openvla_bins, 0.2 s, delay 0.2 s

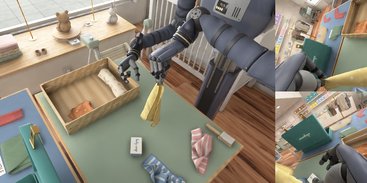R -25 -54 871, 36 86 -35, -90 24 -35, 21, tips 15 22 124, 15 72 126, 7 44 74, -10 40 66, -21 39 60. L 72 -40 649, -3 92 38, 99 -4 17, 0, tips 9 -42 124, 18 -48 125, 6 -45 63, -10 -43 56, -22 -42 51. Base. Camera 1604, 3 -69 -72

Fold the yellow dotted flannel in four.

128 128 128 128 128 128 56 128 128 128 128 128 128 128 128 128 128 128 128 128 128 128 128 128 128 128 128 128 0 128 128 128 128 128 128 128 128 128 128 128 128 128 128 128 128 128 128
